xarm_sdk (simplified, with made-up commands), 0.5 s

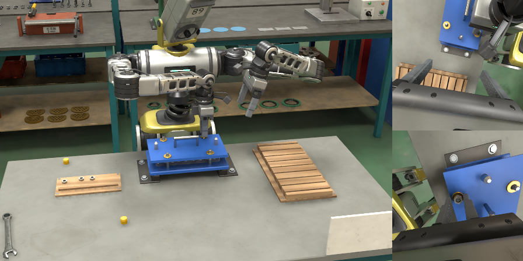R 253 68 113, 1 0 -100, 100 3 1, 26. L 312 203 233, 1 -31 -95, -100 -1 0, 110. Base. Camera 1961 -243 1002, -88 14 -45, 16 99 1
right.set_servo_cartesian([252.9, 67.7, 112.7, 179.7, 0.1, 91.4])
right.set_gripper_position(201)
left.set_servo_cartesian([312.4, 202.6, 233.3, -179.7, -18.3, -89.4])
left.set_gripper_position(846)
base.move(0.0, 0.0, 0.0)

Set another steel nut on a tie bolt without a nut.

right.set_servo_cartesian([262.1, 28.5, 152.1, 180.1, 0.1, 96.0])
base.move(-0.1, 0.0, 0.0)
